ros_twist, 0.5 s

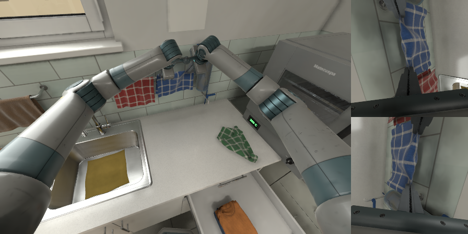R 898 -36 1292, 66 24 -71, 67 24 70, 2. L 841 114 1293, 66 24 -71, -67 -24 -70, 2. Base. Head 3 45. Camera 140 4 1668, 70 4 -71, 5 -100 0

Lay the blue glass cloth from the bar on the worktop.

right_twist: {linear: {x: -0.008, y: -0.003, z: 0.008}, angular: {x: 0.00, y: 0.00, z: 0.00}}
right_gripper: {position: 0.005}
left_twist: {linear: {x: -0.007, y: -0.004, z: 0.008}, angular: {x: 0.00, y: 0.00, z: 0.00}}
left_gripper: {position: 0.005}
cmd_vel: {linear: {x: 0.000, y: 0.000}, angular: {z: 0.000}}
head: {pan: 0.00, tilt: 0.00}
